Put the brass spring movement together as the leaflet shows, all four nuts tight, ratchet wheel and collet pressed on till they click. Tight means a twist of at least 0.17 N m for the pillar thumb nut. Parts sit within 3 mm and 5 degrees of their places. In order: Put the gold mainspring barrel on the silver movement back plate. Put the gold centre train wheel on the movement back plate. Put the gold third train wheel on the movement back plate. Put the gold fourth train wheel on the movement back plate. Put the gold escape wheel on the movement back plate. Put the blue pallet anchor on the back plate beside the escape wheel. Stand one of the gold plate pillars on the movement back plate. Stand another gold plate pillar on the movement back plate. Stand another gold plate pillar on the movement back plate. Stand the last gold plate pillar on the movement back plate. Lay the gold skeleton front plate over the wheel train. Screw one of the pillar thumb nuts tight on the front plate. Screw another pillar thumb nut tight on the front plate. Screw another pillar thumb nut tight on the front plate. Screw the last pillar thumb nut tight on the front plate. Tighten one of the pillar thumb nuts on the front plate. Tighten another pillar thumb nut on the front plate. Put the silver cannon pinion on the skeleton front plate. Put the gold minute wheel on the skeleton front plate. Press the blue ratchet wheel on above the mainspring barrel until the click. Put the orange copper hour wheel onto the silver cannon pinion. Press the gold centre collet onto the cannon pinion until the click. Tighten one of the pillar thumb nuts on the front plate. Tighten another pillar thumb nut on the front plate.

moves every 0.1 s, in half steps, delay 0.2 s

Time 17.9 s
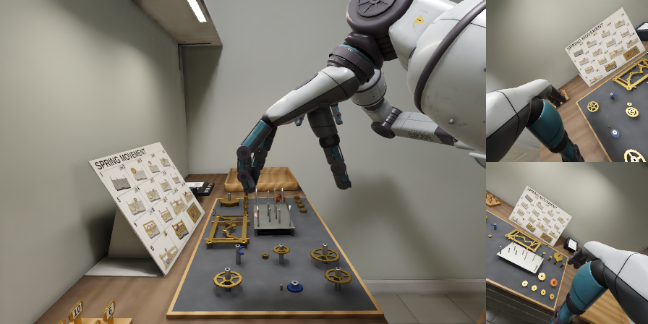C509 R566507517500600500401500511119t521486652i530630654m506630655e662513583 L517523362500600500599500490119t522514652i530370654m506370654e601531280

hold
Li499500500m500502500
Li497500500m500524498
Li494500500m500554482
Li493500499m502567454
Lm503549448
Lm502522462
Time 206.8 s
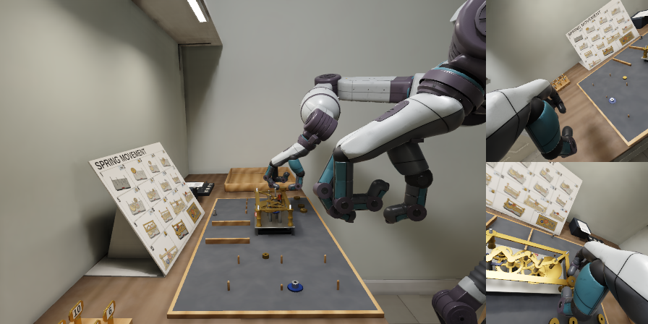C509 R531565497500600500410500544015t525533633i526584635m509554593e595474589 L537534342500600500599500488019t524469633i525414635m508446593e665484284

R498502498
hold
hold
hold
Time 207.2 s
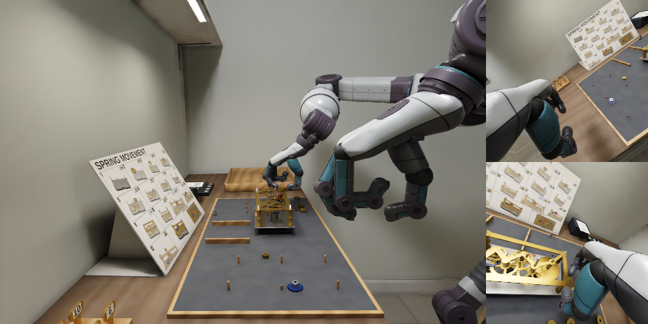C509 R530565498500600500410500544015t525533633i525584635m509554593e596474589 L537534342500600500599500488019t524469633i525414635m508446593e665484284

R508498501
R516500502
R521500507
R522500513
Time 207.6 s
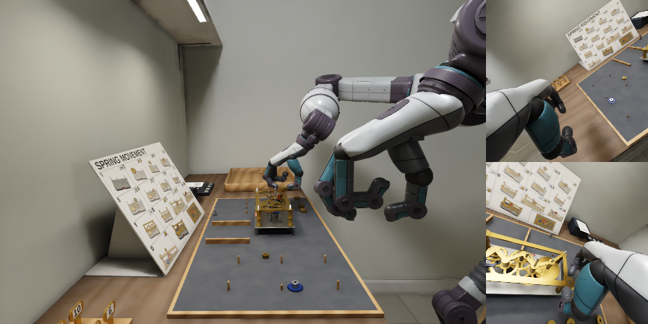C509 R531564498500600500410500544015t525533633i525584635m509554593e596474589 L538534342500600500599500488019t524469633i525414635m508446593e665484284

R526500514i500498500
R520502515
R481502523i500496499
R440500531e505494503
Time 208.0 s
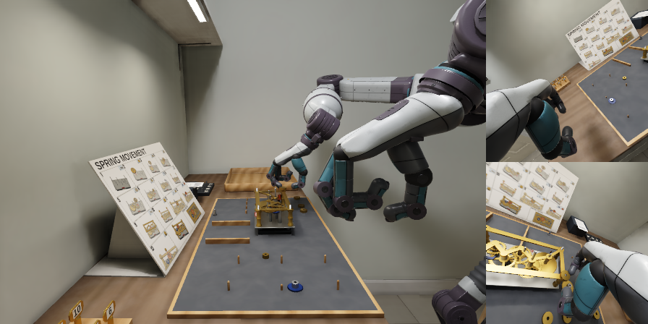C509 R536564501500600500410500544017t525533633i525586636m509554593e600475593 L537534342500600500599500488019t524469633i525414635m508446593e665484284

R451500511i500500499
R485500482i500501500
R502502469
R502500469t504499501
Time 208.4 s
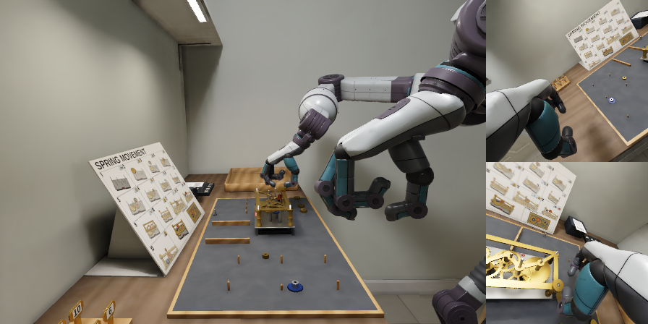C509 R528564504500600500410500544015t522533632i526583635m509554593e599474592 L537534342500600500599500488019t524469633i525414635m508446593e665484284

R504502473t507499501
R507502481t507499500
Rt504500500
R504500499t501500500
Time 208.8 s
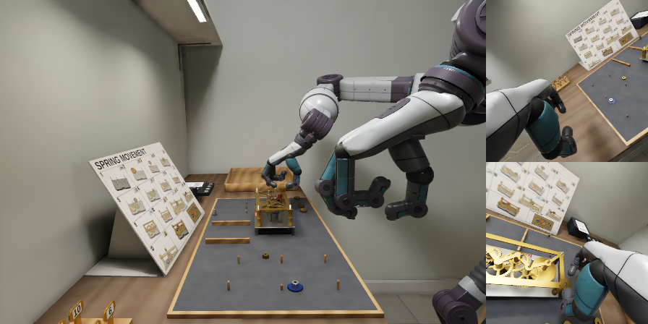C509 R530564499500600500410500544016t524533633i526584635m509554593e596474589 L538534342500600500599500488019t524469633i525414635m508446593e665484284

Rt498500500
hold
hold
hold
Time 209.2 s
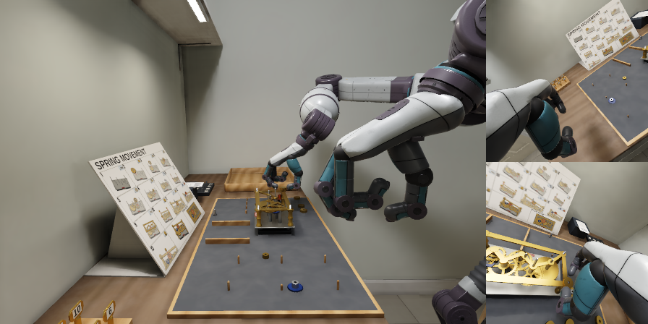C509 R530564499500600500410500544016t525532633i526584635m509554593e596474589 L538534342500600500599500488019t524469633i525414635m508446593e665484284

R502504502t500503500i500497500
R505506503t500505500i501495500
hold
Ri501495500
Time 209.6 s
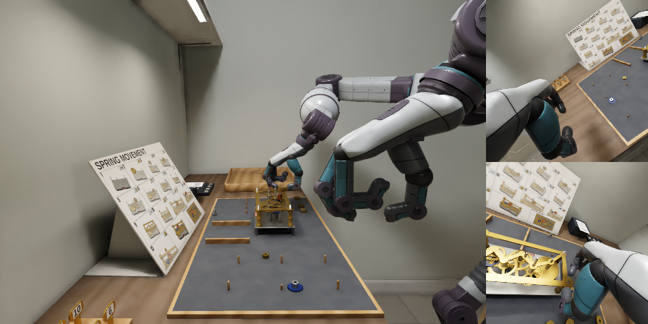C509 R530565499500600500410500544016t524533633i526583635m509554593e596474589 L537534342500600500599500488019t524469633i525414635m508446593e665484284

Ri500501500
Rt500500499i500497499
Rt501508496i502489495m500500497
Rt502516492i503482491m500499496
Rt502518492i503481490
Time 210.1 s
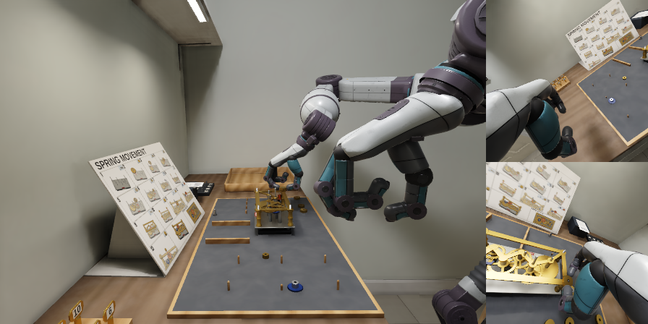C509 R531565499500600500410500544010t524537633i526579635m509554593e596475590 L538534342500600500599500488019t524469633i525414635m508446593e665484284

Rt502520491i503480490m500500496
Rm500500496
Rm500500496
R500500500500504500500m500500496
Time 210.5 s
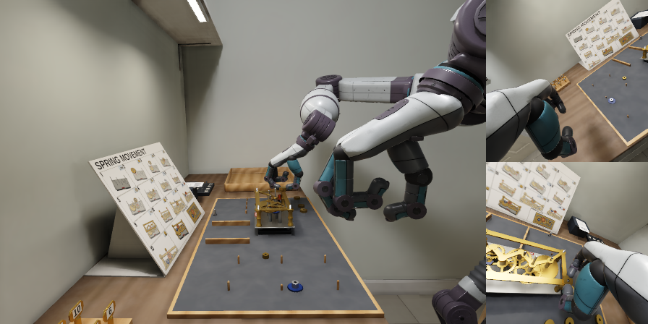C509 R531565499500600500410500544006t524539632i526577634m509554587e597475590 L538534342500600500599500488019t524469633i525414635m508446593e665484284

R502500500502524500500
R502500498502546500500m500500496
R502500498502558500500e459504453
R500500498502560500500m500501497
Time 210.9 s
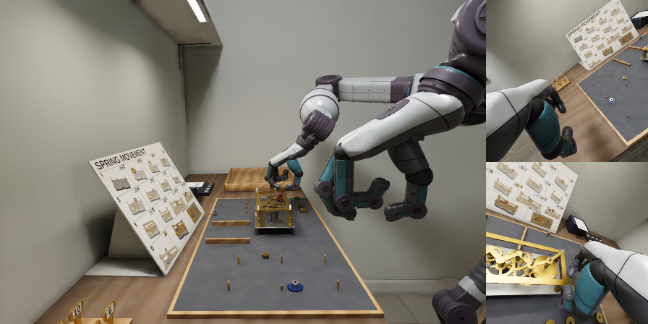C509 R531565499500600500416501555006t523539632i527576635m509554583e593476586 L538534342500600500599500488019t524469633i525414635m508446593e665484284

R500500498502560500500
R500500498502560500500e465508452
R500500498502560500500e463476441
R498500498504560499500e465454436
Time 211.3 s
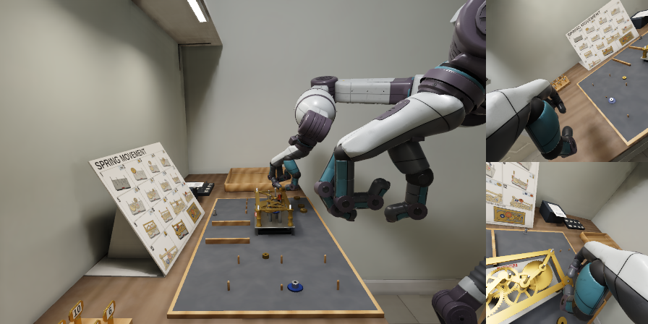C509 R531565499500600499448501585006t522539632i527576635m509555580e586478577 L538534342500600500599500488019t524469633i525414635m508446593e665484284

R498500498504560499500e469452438
R498500500502556498500e477466451
R496500501502536498500
R496500503t506520491m500501499
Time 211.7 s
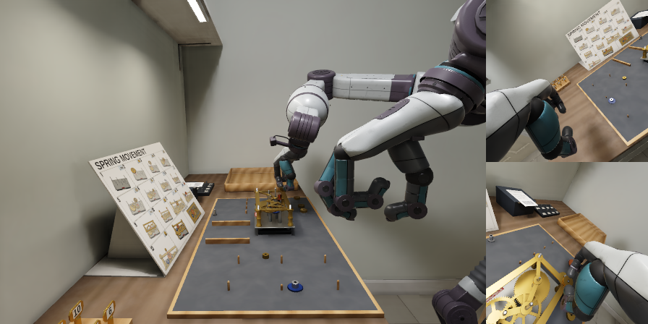C509 R532565498500600499489501599006t522539632i527576635m509555580e580469565 L538534342500600500599500488019t524469633i525414635m508446593e665484284

hold
hold
R496500503502540500500e488484471
R496500501502572500500e482486460
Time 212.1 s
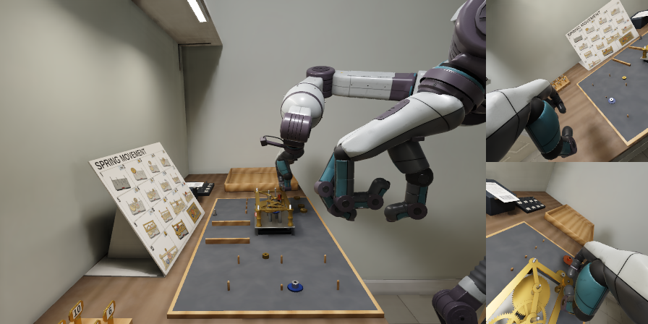C509 R531565498500600499500501600007t522539632i527576635m509556579e579469564 L538534342500600500599500488019t524469633i525414635m508446593e665484284

R494500501502554500500
hold
R497500505500504500500
hold
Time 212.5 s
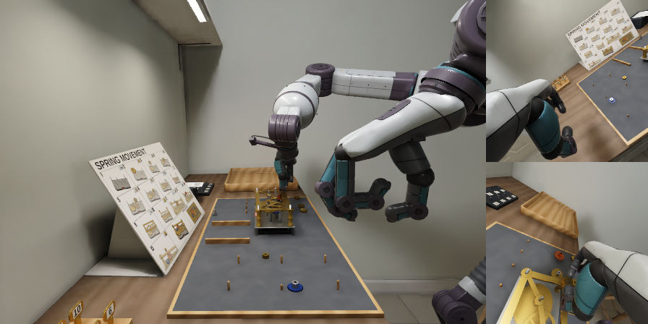C509 R531565498500600500534500594007t522539632i527576635m509556579e577468559 L538534342500600500599500488019t524469633i525414635m508446593e665484284

hold
R494500503502516498500
R494500503502530498500
R495500505502522500500
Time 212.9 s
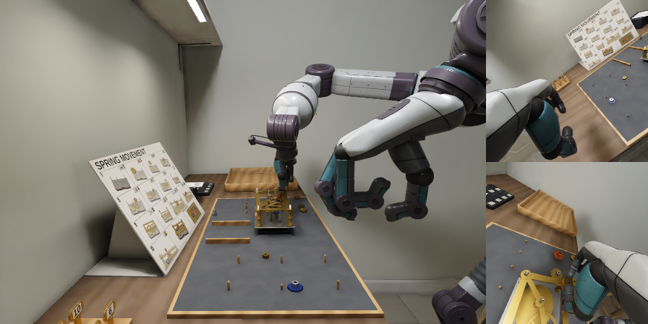C509 R531565498499600500535501594007t522539632i527576635m509556579e576468559 L538534342500600500599500488019t524469633i525414635m508446593e665484284

R497500505500508500500
Rt508520491
hold
Rt506515493i503485492
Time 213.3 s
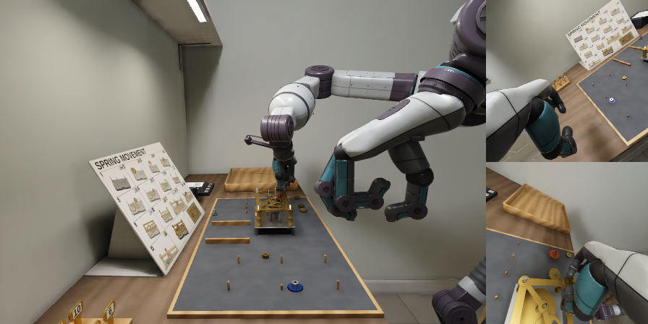C509 R531565497500600500547501588007t521539632i527576635m509556579e576469558 L538534342500600500599500488019t524469633i525414635m508446593e665484284

Rt501505498i501495498
R495500505t499500500i499500500
Rt499499500i500501500
Ri500501500
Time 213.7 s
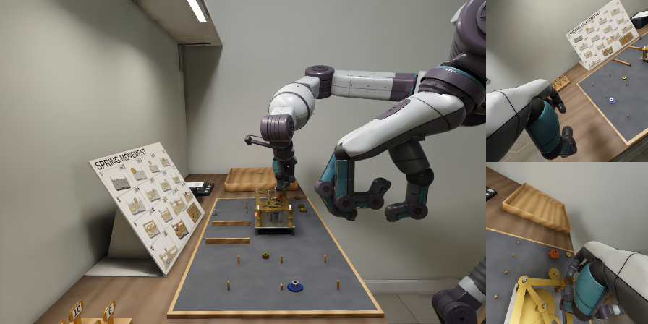C509 R531565497500600500547501588008t523538633i527576635m509556579e576469558 L538534342500600500599500488019t524469633i525414635m508446593e665484284

Rt500499499
Rt501497499i500502499
Rt501494501i499506499m500499504
Rt503495501i499506499m500498508
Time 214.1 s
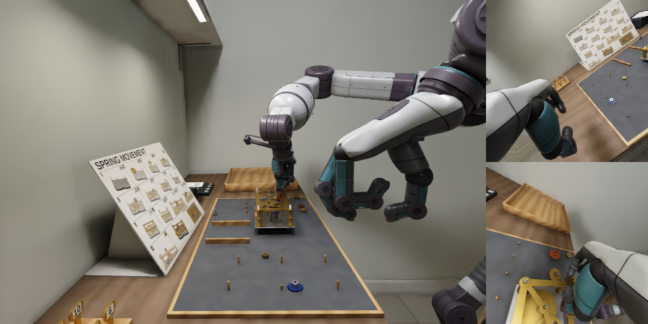C509 R531565498500600500547500588010t521536633i527578636m509556579e576469558 L538534342500600500599500488019t524469633i525414635m508446593e665484284

Rt502498501i499504500m500498509
Rt502502500i500501500m500499509
Rm500500506
Ri500499500m500501504
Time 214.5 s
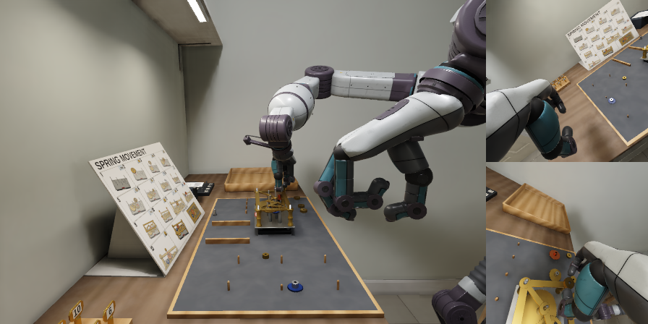C509 R531565498500600500547500588017t523531633i526584635m509554587e576469558 L538534342500600500599500488019t524469633i525414635m508446593e665484284

hold
Rm500500501
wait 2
R501500496t500502500i500497500
R503500494t500504500i500496500
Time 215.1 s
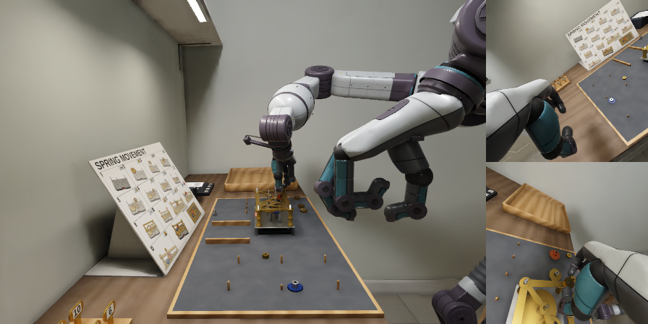C509 R531565498500600500547500588015t524534633i526583635m509554593e576469558 L538534342500600500599500488019t524469633i525414635m508446593e665484284

Ri500496500
Rt500503500i501496500
Rt500502500i500501500
Rt500501499i500497499
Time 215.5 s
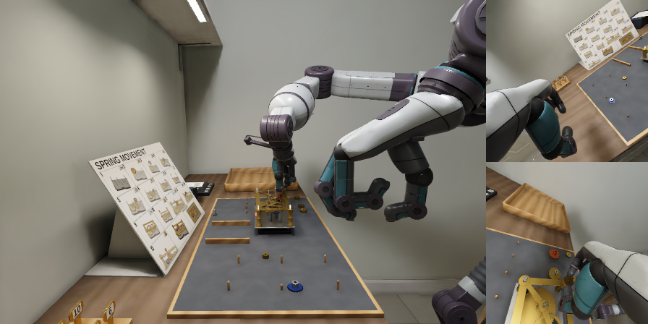C509 R531565497500600500547500588009t524537633i526580635m509554592e576469558 L538534342500600500599500488019t524469633i525414635m508446593e665484284

Rt501509495i502490495m500500497
Rt502516492i503482491m500499496
Rt502518491i504481490
Rt502519491i504480490m500500496
Rm500500496
Rm500500496
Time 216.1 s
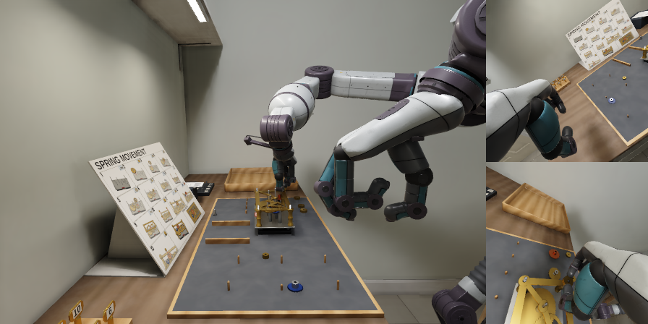C509 R531565497500600500547500588006t524539632i528577634m509553588e576470558 L538534342500600500599500488019t524469633i525414635m508446593e665484284

R498500500500504500500m500500496
R498500498500524500500
R498502498500544500500t503519491m500500496e495510493
R498502498500554498500
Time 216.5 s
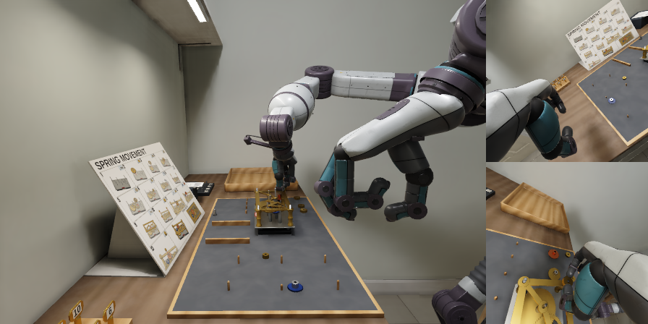C509 R531565497500600500554500584006t523539633i528577635m509554583e576470558 L538534342500600500599500488019t524469633i525414635m508446593e665484284

R498502498500552498500
R498502498500532500500m500501498
R500502500500512500500
hold
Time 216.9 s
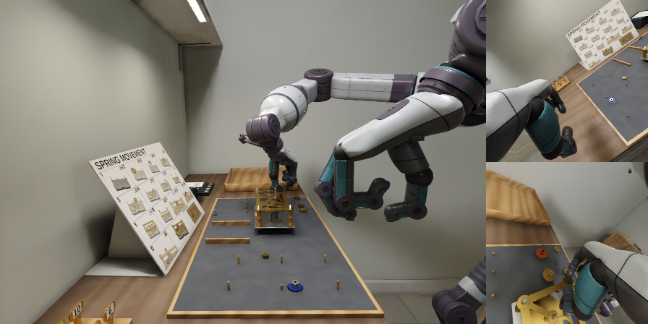C509 R531565497500600500578500562006t523539633i528577635m509554580e575473558 L538534342500600500599500488019t524469633i525414635m508446593e665484284

Rm500501499
R500502500500504500500
R498502500500524500500
R498502498500540500500
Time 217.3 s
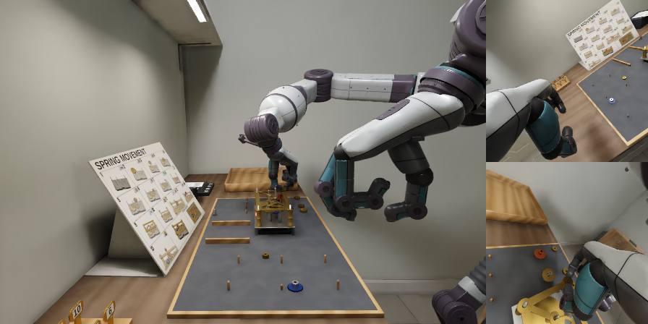C509 R531565497500600500579500561007t523539633i528577635m509555579e575473558 L538534342500600500599500488019t524469633i525414635m508446593e665484284

R498502500500530500500
hold
R500500500
Rt505519491
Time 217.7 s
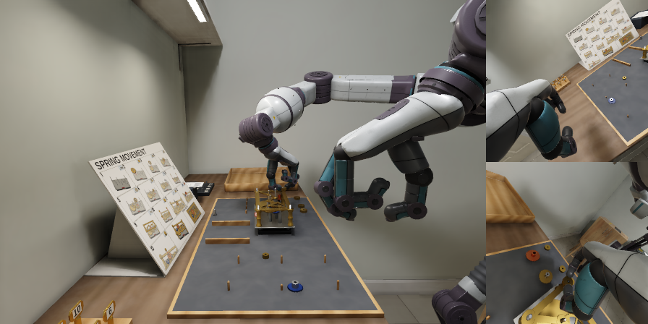C509 R531565497500600500590500544007t523539633i528577635m509555578e576475559 L538534342500600500599500488019t524469633i525414635m508446593e665484284

Rt504515493i502485492
Rt501505498i500494498
Rt499500500i499500500
Rt499499500i499501500
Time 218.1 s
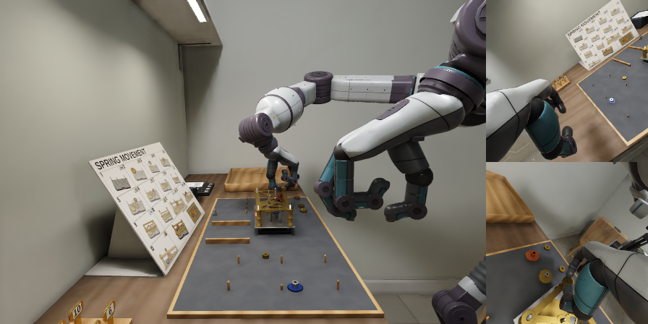C509 R531565497500600500590500544008t523538633i527578635m509555578e576475559 L538534342500600500599500488019t524469633i525414635m508446593e665484284

R500502500t500499500i500501500
Rt500499500i500501500
Rt500497500i500503499
Rt500495500i500504500
hold
Rt501499500m500499505
Ri499501500m500500507
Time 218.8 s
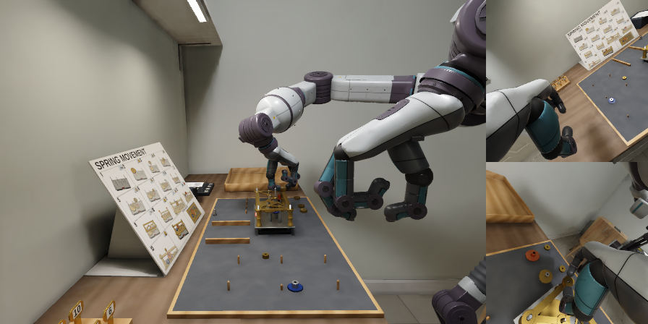C509 R531565497500600500590500544015t522533633i527582635m509555578e576475559 L538534342500600500599500488019t524469633i525414635m508446593e665484284

Rm500501509
Rm500500508
Ri499500500m500500506
Rm500499505
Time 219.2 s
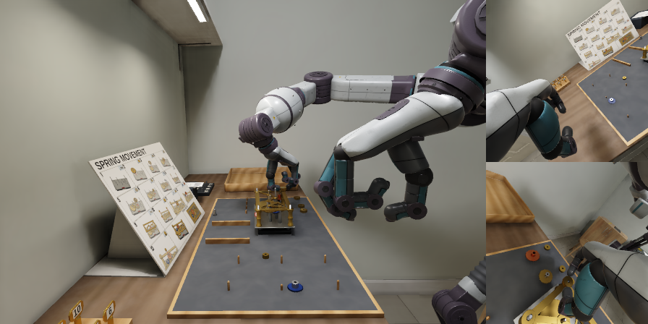C509 R531565497500600500590500544015t523533633i526583635m509555586e576475559 L538534342500600500599500488019t524469633i525414635m508446593e665484284

hold
hold
Rt501503500i501496500
Rt501505500i501495500
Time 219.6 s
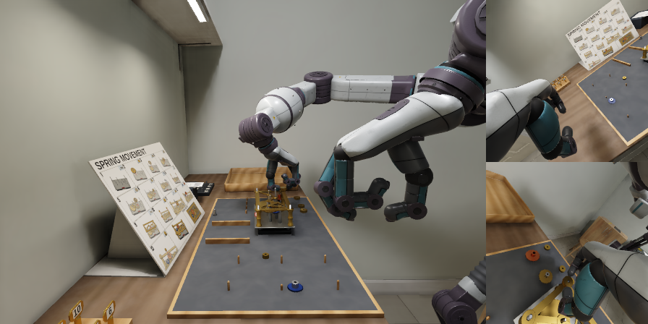C509 R531565497500600500590500544015t523533633i526583635m509554593e576475559 L538534342500600500599500488019t524469633i525414635m508446593e665484284

Ri501495500
Ri500495500
Rt500500499i500497498
Rt501508496i502490495m500500497
Rt502517492i503483490m500499496
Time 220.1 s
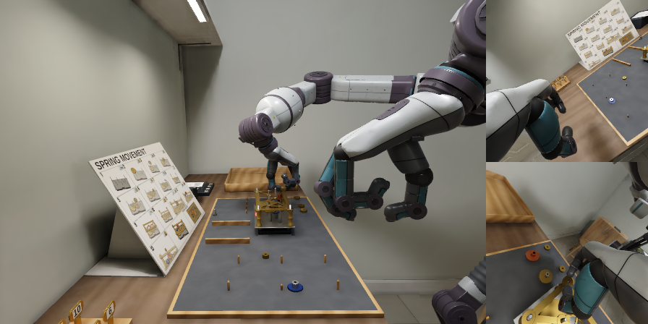C509 R531565497500600500590500544009t524537633i526578636m509554593e576475559 L538534342500600500599500488019t524469633i525414635m508446593e665484284

Rt502519491i503481490
Rt502520492i504480490m500500496
Rm500500496
Rm500500496
R500502500t503520491m500500496
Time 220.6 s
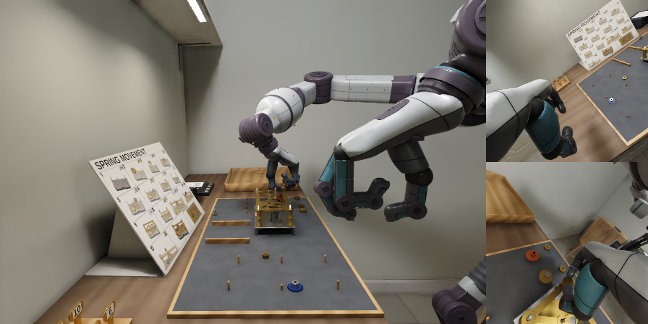C509 R531565497500600500590500544007t524538632i526577635m509554587e576475559 L538534342500600500599500488019t524469633i525414635m508446593e665484284

hold
Rm500500496
R500502500500514498500
R498502500500536498500m500501497
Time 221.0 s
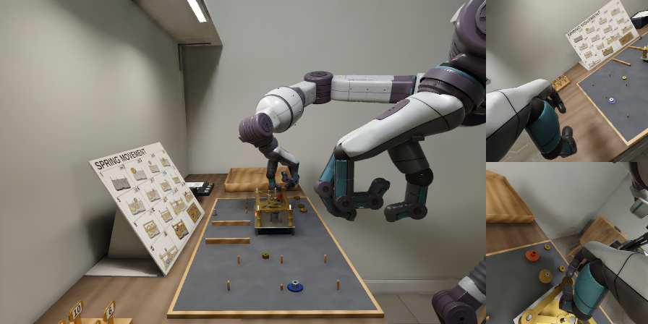C509 R531565497500600500590500544006t524539633i528576635m509554583e576475559 L538534342500600500599500488019t524469633i525414635m508446593e665484284

R498502500500550500500e506508515
R498502500500556500500
R498502500500544498500
R500502500500522498500
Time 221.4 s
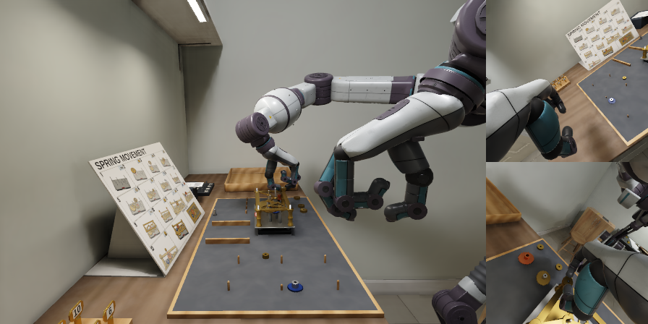C509 R531565497499600500597501523006t523539632i528576635m509555580e577476562 L538534342500600500599500488019t524469633i525414635m508446593e665484284

hold
hold
R500502500500524498500
R500502500500542498500m500501499
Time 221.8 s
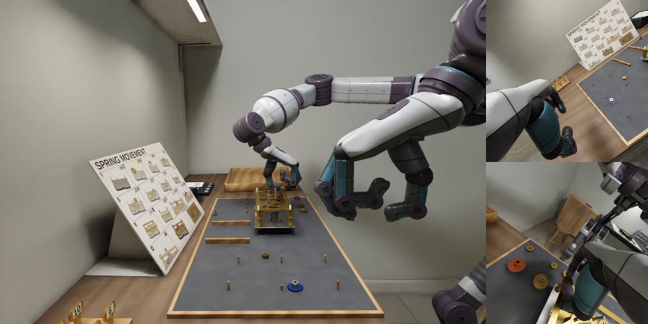C509 R530565497499600500600501503006t523539633i528576635m509555579e578477564 L538534342500600500599500488019t524469633i525414635m508446593e665484284

R500502500498532498500
hold
hold
hold
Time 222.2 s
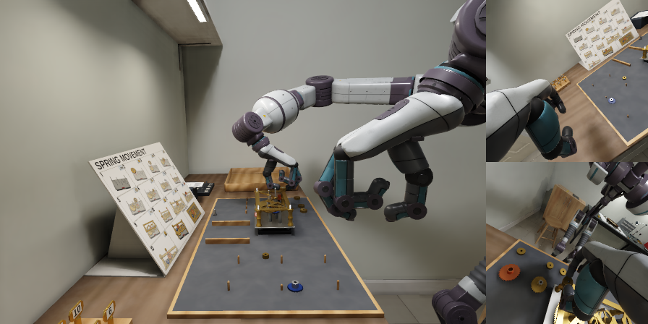C509 R530565497500600500599500483007t522539633i528576635m509556579e580478568 L538534342500600500599500488019t524469633i525414635m508446593e665484284

Rt503510496i501489495
Rt499500500i500499500
Rt500499500i500501500
R500502500
Rt501500500i500501500
Rt501499500i500501500
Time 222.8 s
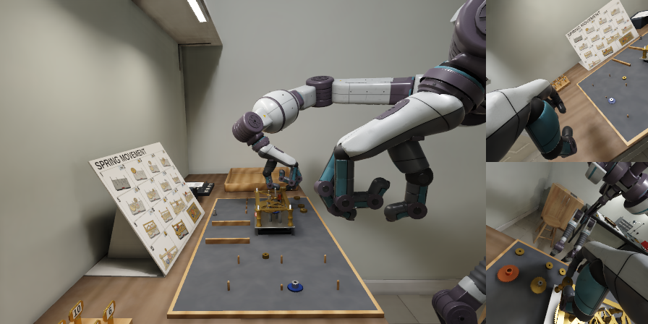C509 R530565497500600500598500483009t522537633i528577636m509556579e580478568 L538534342500600500599500488019t524469633i525414635m508446593e665484284

Rt500495502i499505500m500500501
Rt501494501i498506499m500499506
Rt502495500m500498509
Rt502499499i499501499m500498509
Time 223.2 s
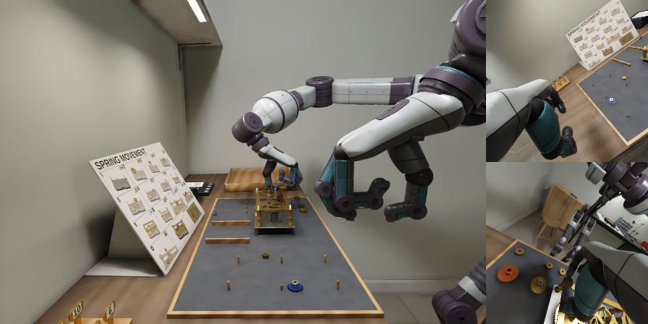C509 R530565497500600500598500483015t522533634i527582636m509556580e580478568 L538534342500600500599500488019t524469633i525414635m508446593e665484284

Rt501502499i499500500m500500507
Rt500502500m500500505
Rm500501504
Ri500499500
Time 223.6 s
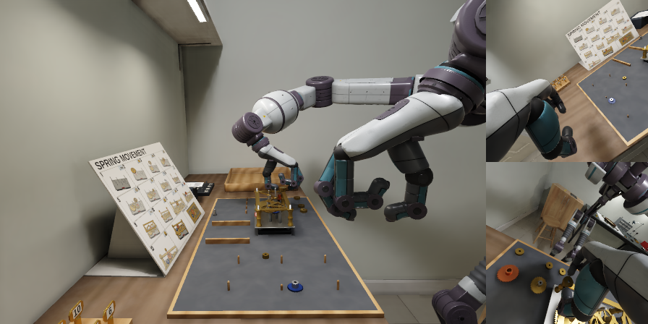C509 R530565497500600500598500483016t524532633i526584635m509554590e580478568 L538534342500600500599500488019t524469633i525414635m508446593e665484284

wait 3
Rt500503500i500497500
R498500500t500504500i500495500
Rt500504500
R500500500t500503500i500495500
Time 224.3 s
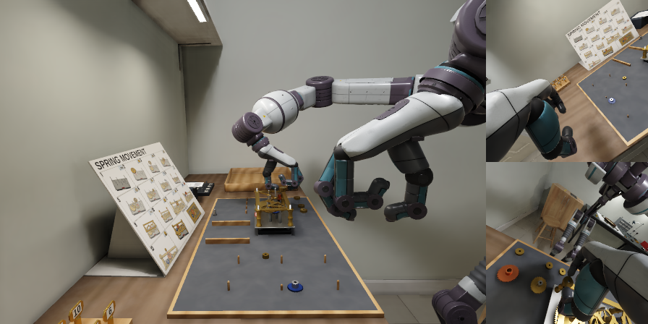C509 R530565497500600500598500483013t524534633i526581635m509555593e580478568 L538534342500600500599500488019t524469633i525414635m508446593e665484284

Rt500498500i500499500
Rt501505497i501493497m500500498
Rt502514494i503486493m500499496
Rt503520490i504481489
Rm500500496
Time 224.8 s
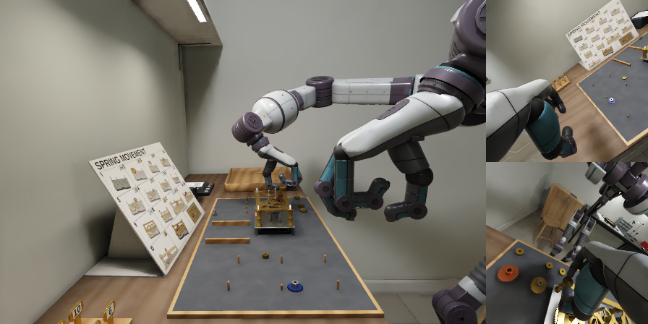C509 R530565497500600500598500483009t524537633i526578635m509555592e580478568 L538534342500600500599500488019t524469633i525414635m508446593e665484284

Rt502520491i503480490m500500496
Rm500500496
Rm500500496
R500500500502504500500t503519491i504480489m500500496
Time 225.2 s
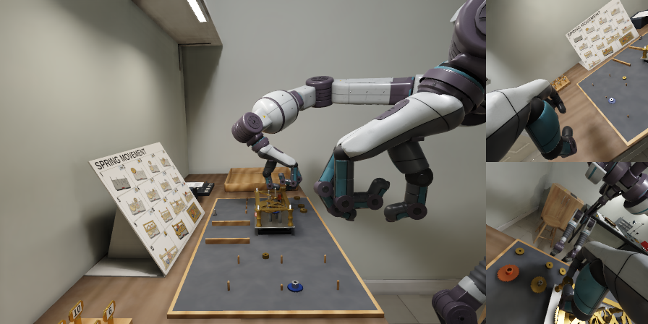C509 R530565497500600500598500483007t524539632i526577635m509554586e580478568 L538534342500600500599500488019t524469633i525414635m508446593e665484284

R498500500502524500500e510496515
R498500500500546500500m500500496
R498500502498554500500
R499500504498552498500
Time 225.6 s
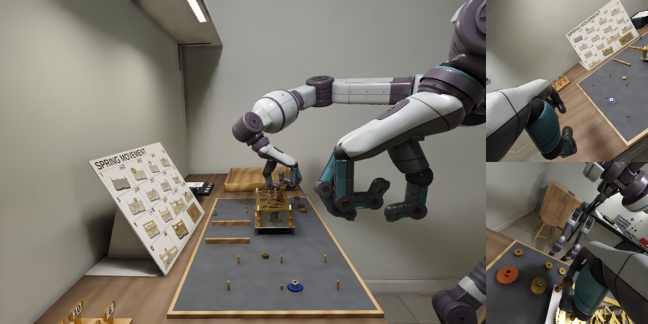C509 R530565497499600501596501471006t523539633i526577635m509554582e582478571 L538534342500600500599500488019t524469633i525414635m508446593e665484284

R498500502498534498500m500502498
hold
hold
R498500502500524500500e513494518
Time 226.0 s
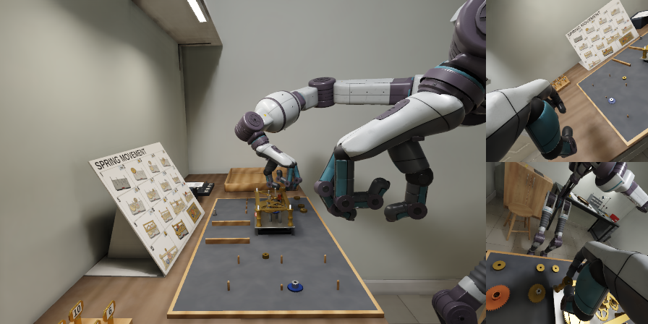C509 R530565497500600500583500444007t521539633i527577635m509555579e585479576 L538534342500600500599500488019t524469633i525414635m508446593e665484284

R498500502500544500500
R501500504500534500500
hold
hold
